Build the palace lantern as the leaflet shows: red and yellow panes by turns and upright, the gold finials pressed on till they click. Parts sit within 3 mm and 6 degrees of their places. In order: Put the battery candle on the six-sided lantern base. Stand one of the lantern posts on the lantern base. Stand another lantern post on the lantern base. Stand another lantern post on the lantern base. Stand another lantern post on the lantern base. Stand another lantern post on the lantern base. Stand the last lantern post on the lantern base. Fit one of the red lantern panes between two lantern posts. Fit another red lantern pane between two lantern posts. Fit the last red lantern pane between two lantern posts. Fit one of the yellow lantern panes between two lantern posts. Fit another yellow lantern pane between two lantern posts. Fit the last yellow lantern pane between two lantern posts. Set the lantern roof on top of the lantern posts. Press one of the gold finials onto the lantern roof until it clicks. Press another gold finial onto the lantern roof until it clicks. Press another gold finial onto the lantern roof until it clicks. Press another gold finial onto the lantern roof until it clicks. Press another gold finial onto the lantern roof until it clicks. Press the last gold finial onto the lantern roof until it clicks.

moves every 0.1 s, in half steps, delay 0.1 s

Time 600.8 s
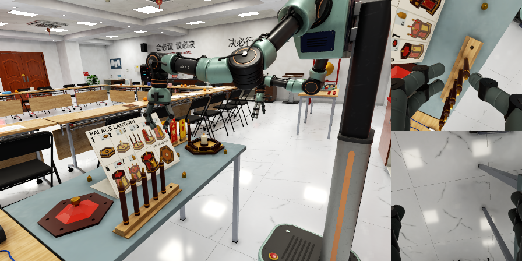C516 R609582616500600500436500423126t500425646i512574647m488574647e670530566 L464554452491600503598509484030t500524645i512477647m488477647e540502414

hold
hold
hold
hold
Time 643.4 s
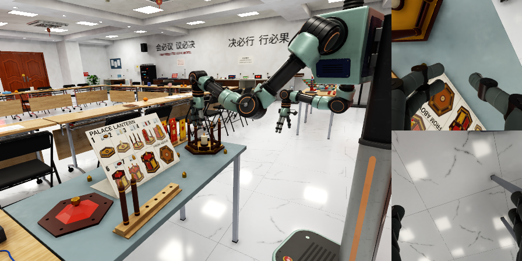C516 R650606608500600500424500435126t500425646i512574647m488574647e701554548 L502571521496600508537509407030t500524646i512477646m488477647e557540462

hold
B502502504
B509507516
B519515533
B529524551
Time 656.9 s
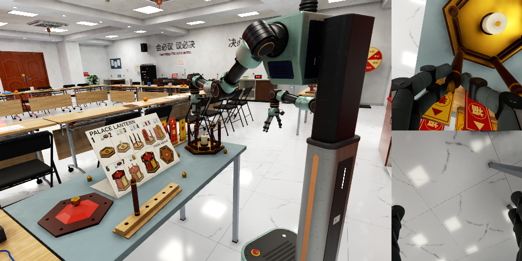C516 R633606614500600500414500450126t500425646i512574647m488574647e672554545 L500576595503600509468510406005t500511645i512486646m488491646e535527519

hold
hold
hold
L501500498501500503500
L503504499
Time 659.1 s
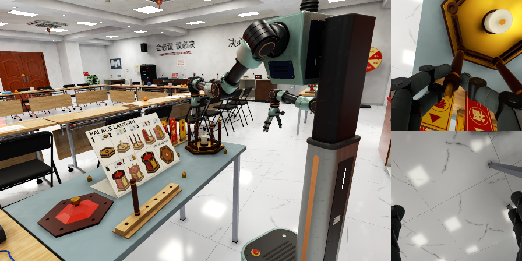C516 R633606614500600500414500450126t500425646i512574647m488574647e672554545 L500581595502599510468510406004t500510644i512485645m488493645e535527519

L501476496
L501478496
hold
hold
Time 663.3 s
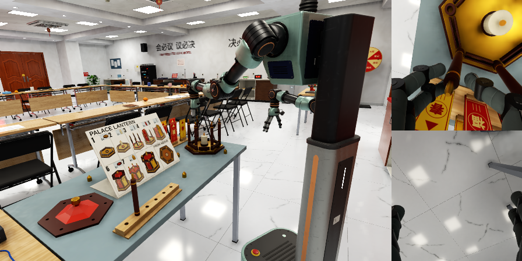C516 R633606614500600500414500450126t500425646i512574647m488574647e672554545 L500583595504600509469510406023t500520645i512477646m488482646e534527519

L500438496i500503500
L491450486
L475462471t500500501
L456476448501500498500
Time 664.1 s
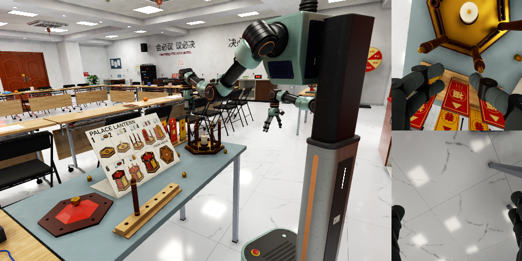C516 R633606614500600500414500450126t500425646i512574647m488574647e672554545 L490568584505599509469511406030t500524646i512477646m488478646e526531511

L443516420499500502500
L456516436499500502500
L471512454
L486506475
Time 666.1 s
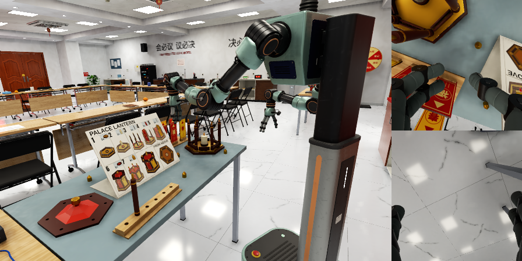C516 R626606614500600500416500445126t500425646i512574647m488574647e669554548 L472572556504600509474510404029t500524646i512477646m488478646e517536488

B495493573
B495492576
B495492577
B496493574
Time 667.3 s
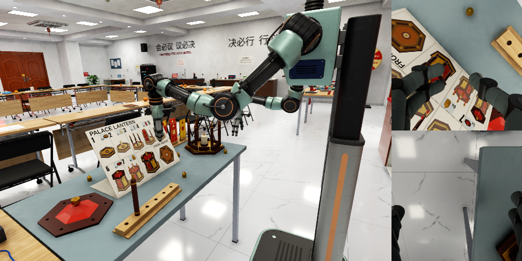C516 R570606602500600500450500413126t500425646i512574647m488574647e639554562 L459572480500599510520510403029t500524646i512477646m488478646e529536442

L491498451
L486498421498502499500t500502500
L481498405
L479498393
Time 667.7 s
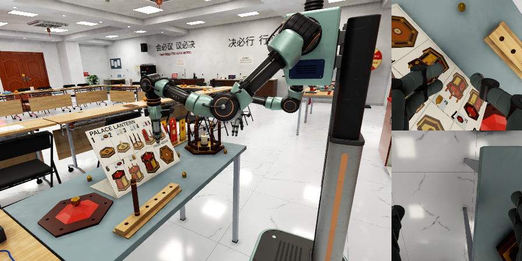C516 R570606602500600500450500413126t500425646i512574647m488574647e639554562 L457572472500600509520509402033t500526645i512475646m488475646e528536436

L481500394498500499500
L483498395
L485496395498502499500
L486494394
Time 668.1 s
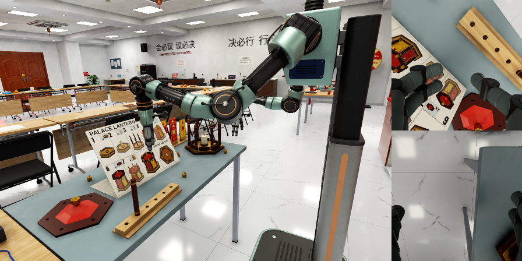C516 R570606602500600500450500413126t500425646i512574647m488574647e639554562 L453573450500600508519508402034t500526646i512475646m488475646e526532420

L488496394497500501500
L490496393
L491498396497498501500
L492502394
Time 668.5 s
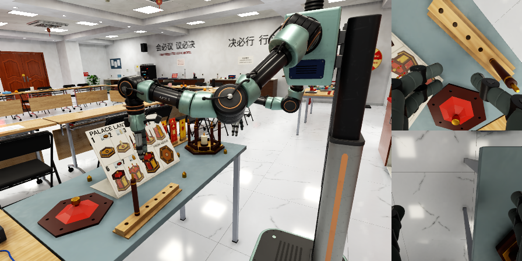C516 R570606602500600500450500413126t500425646i512574647m488574647e639554562 L450572428500600507519507402034t500526646i512475646m488475646e527527406

L495508403499498502500
L496512423
L499512448
L501508477499500502500
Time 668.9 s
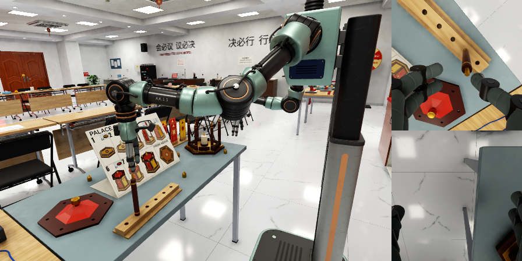C516 R570606602500600500450500413126t500425646i512574647m488574647e639554562 L449574410500600507520507402034t500526646i512475646m488475646e528521396

hold
hold
hold
hold
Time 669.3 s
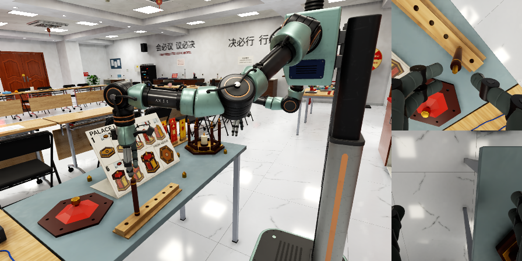C516 R570606602500600500450500413126t500425646i512574647m488574647e639554562 L448575406499600506520507402034t500526646i512475646m488475646e528521395

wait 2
L503498503
hold
L504496501
hold
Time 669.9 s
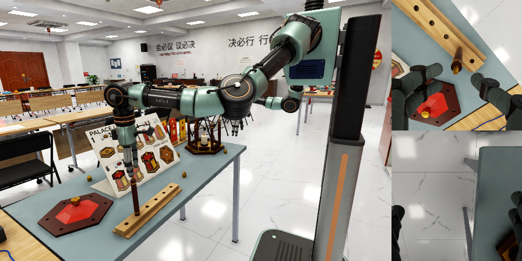C516 R570606602500600500450500413126t500425646i512574647m488574647e639554562 L448575406499600506520506402034t500526646i512475646m488475646e528521395

hold
L503524499t500495500i500504500m500504500
L503550499
L504556501t500495500i500504500m500504500
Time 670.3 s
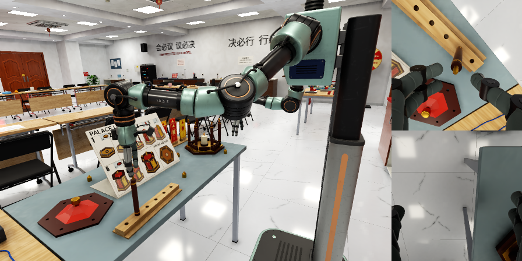C516 R570606602500600500450500413126t500425646i512574647m488574647e639554562 L448577406499600506520506402033t500525646i512476646m488475646e528521395

L502544501499500502500t500497500i500504500m500504500
L502524501t500494498i500504499m500504499
Lt500499500i500502500m500502500
Lt500492498i500505499m500505499
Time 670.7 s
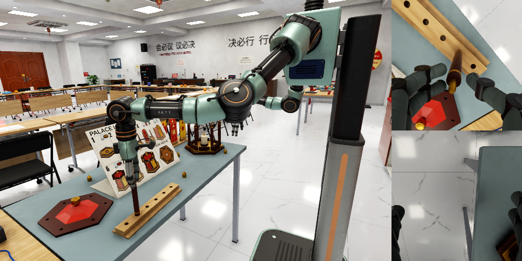C516 R570606602500600500450500413126t500425646i512574647m488574647e639554562 L448587406499600506520506402022t500520645i512481646m488480646e529524398

Lt500502501i500500501m500501501
Lm500500501
Lt500504501
L503498499t500496500i500505500m500505500
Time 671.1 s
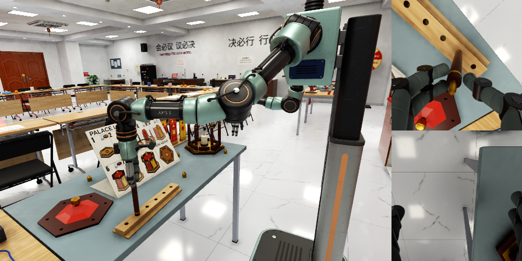C516 R570606602500600500450500413126t500425646i512574647m488574647e639554562 L448587406498600506520506402018t500518645i512482646m488482646e529524398

L503500499t500495500
Lm500506500
Lt500498499m500502499
L504488501t500489496i500508497m500509497
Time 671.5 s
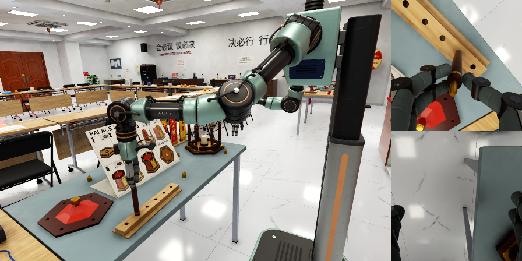C516 R570606602500600500450500413126t500425646i512574647m488574647e639554562 L448587406498600506520506402012t500515645i512486647m488486647e529524398

L504472501t500480490i500515493m500515493
L503462503t500476487i500519491m500519491
L505462510500504500500
L508466529501510498500i500519492m500519492
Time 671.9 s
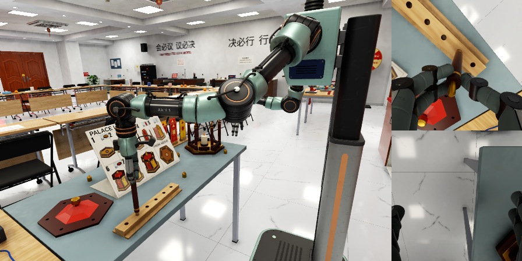C516 R570606602500600500450500413126t500425646i512574647m488574647e639554562 L448583406498600506520506402006t500512644i512488646m488488646e529523397

L512468556499520497500
L517472582499528497500
L522476597500532500500
L526478604500532500500
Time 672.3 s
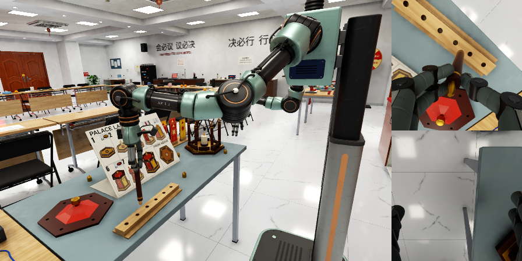C516 R570606602500600500450500413126t500425646i512574647m488574647e639554562 L450577416500600506507506400005t500511644i512489646m488489646e528525400

L528480603500532500500
L529480601500532500500
L531480598502532501500
L527482586502528501500
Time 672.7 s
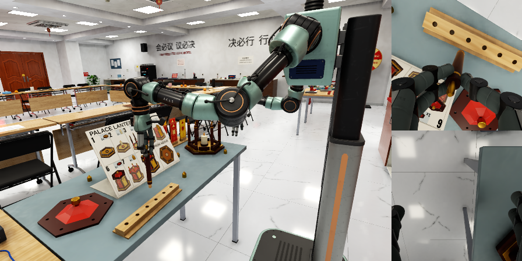C516 R570606602500600500450500413126t500425646i512574647m488574647e639554562 L455573437501600505485505401005t500511644i512489646m488489646e528531410

L522486564502522501500
L515490538502512501500
L509494516
L504498501500502500500
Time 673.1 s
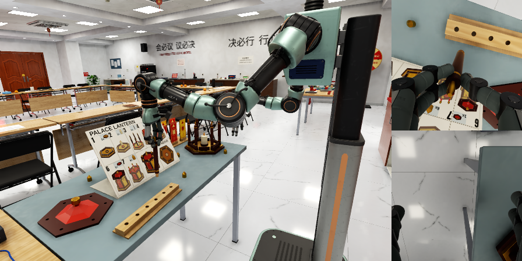C516 R570606602500600500450500413126t500425646i512574647m488574647e639554562 L459571451501600506469506405005t500511644i512489646m488489646e529535419

hold
hold
hold
hold
hold
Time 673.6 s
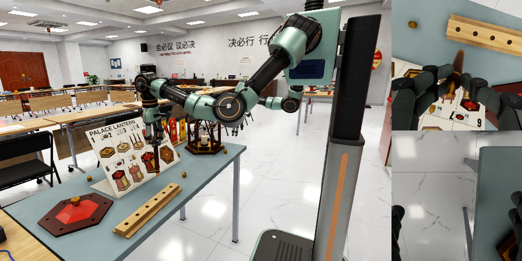C516 R570606602500600500450500413126t500425646i512574647m488574647e639554562 L459571452502600506468506405005t500511644i512489646m488489646e529535419

L501498498
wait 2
L503496499
hold
B500500499
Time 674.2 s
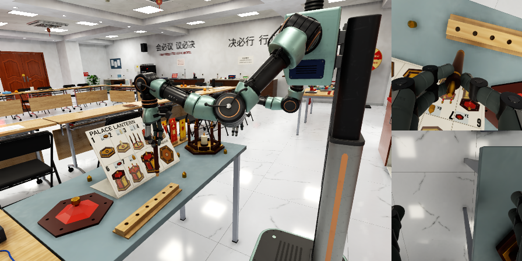C516 R570606602500600500450500413126t500425646i512574647m488574647e639554562 L459571452502600506468506405005t500511644i512489646m488489646e529535419

L503498499 B499499493
B497497480
Lt500479490i500519491m500519491 B494495464
B492494449
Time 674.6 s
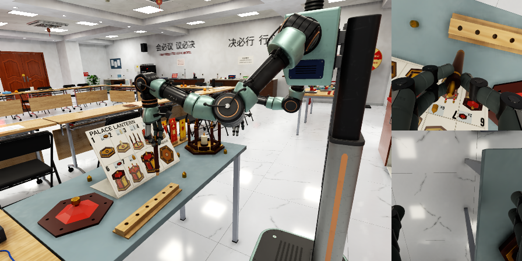C516 R573606603500600500448500414126t500425646i512574647m488574647e642554562 L459571455502600506466507406005t500511644i512489646m488489646e528535421

B491493439
B489492430
Lt500480490i500518492m500518492 B488491425
Lt500481490i500517492m500517492 B488491423
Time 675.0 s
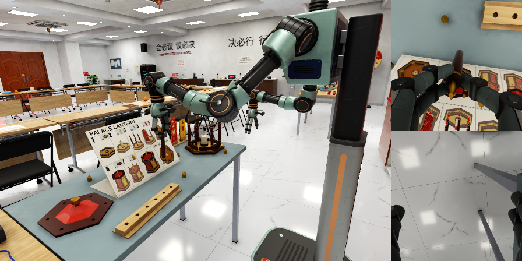C516 R600606611500600500435500424126t500425646i512574647m488574647e660554559 L462571484503600506451506413006t500512644i512489646m488489646e525535439

Lt500482491i500516493m500516493 B489491424
Lm500515493 B489492430
Lt500483492i500515493 B490492436
B492494448
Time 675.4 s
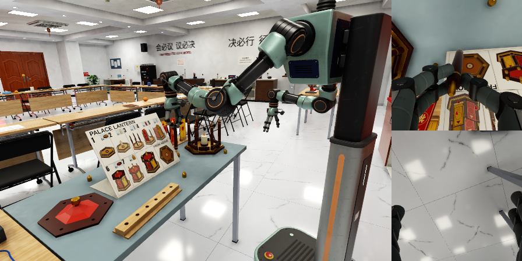C516 R636606615500600500420500440126t500425646i512574647m488574647e683554551 L474571520504600505434506425006t500512644i512489646m488489646e526535463

B495495462
B496497476
hold
Lt500484492m500514493
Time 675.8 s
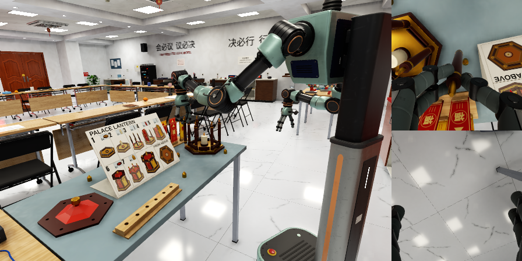C516 R656606614500600500414500450126t500425646i512574647m488574647e695554545 L484570539504600504425506434006t500512645i512489646m488489646e528535476

hold
hold
Lt500483491m500515493
hold
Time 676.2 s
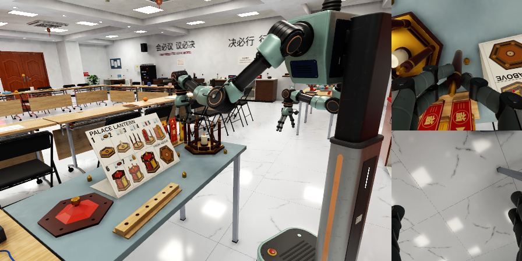C516 R655606614500600500414500450126t500425646i512574647m488574647e695554545 L484571539505600504425506434006t500512645i512489646m488489646e528535476

Lt500482491i500516493m500516493
Lt500481490i500516492m500516492
Li500517492m500517492
hold
Lt500480490
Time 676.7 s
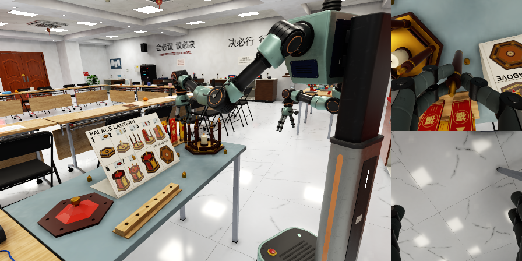C516 R656606614500600500414500450126t500425646i512574647m488574647e695554545 L484571539504600504425506434006t500512644i512489646m488489646e528535476

L507496516502500501500
L513494537504498501500
L521492566504498501500
L532490590506498502500
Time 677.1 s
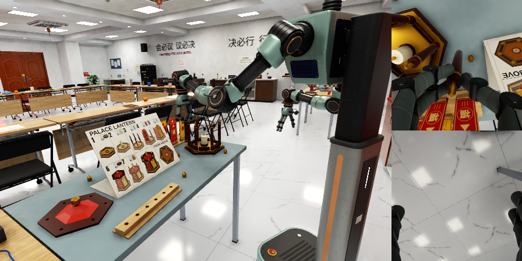C516 R656606614500600500414500450126t500425646i512574647m488574647e695554545 L485570544504600506426507433006t500512644i512489646m488489646e529535479

L544488603
L551488601504498501500
L557490597
L560492594504500501500
